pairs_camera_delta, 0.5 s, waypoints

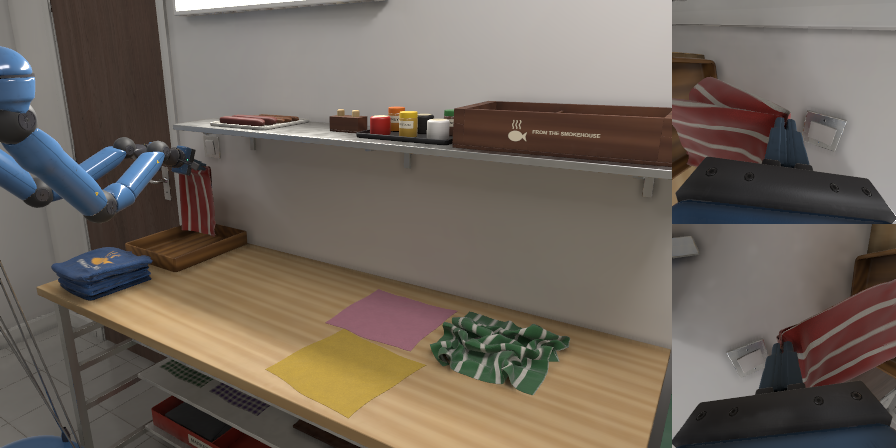R -499 -213 2015, 42 12 90, -20 98 -3, 3. L -615 -235 2095, 58 14 80, 27 -96 -2, 3. Base. Camera 724, -2 -95 -30

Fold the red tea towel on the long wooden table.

R: position x=+44 y=-3 z=+59 rotation rx=+3.4 ry=-0.2 rz=-1.9 grip=-1 | L: position x=+42 y=-3 z=+60 rotation rx=+2.9 ry=+1.4 rz=-2.1 grip=-3 | base forward=+0 left=+0 turn_left=+0.0
